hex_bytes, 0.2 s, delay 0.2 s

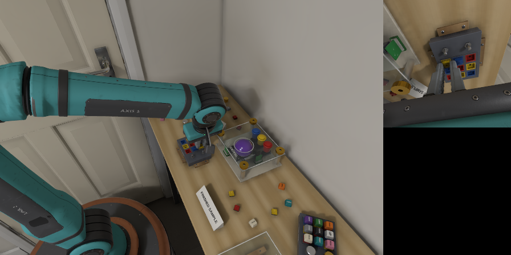R -11 593 522, -10 96 26, -92 0 -38, 13. Camera 632, -5 70 71, 100 7 0

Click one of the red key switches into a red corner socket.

7BE7EE740800800800D6B
